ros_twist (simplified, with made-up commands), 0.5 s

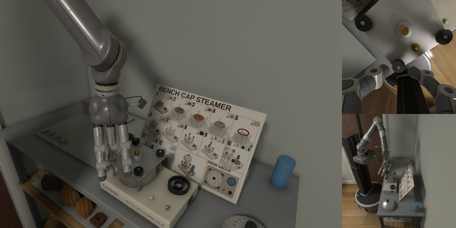R 429 -7 961, 0 0 -100, -26 -97 0, 34, tips 0 -30 176, 30 123 158, 0 28 178, -30 125 157. Base. Camera 282 -511 1342, 51 73 -45, 84 -54 7

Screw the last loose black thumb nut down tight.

twist: {linear: {x: 0.001, y: 0.000, z: -0.035}, angular: {x: 0.00, y: 0.00, z: 0.01}}
gripper: {position: 0.035}
thumb: {thumb_x: 0.000, thumb_y: 0.000, thumb_z: 0.000}
index: {index_x: 0.000, index_y: 0.000, index_z: 0.000}
middle: {middle_x: 0.000, middle_y: 0.000, middle_z: 0.000}
ring: {ring_x: 0.000, ring_y: 0.000, ring_z: 0.000}
cmd_vel: {linear: {x: 0.000, y: 0.000}, angular: {z: 0.000}}
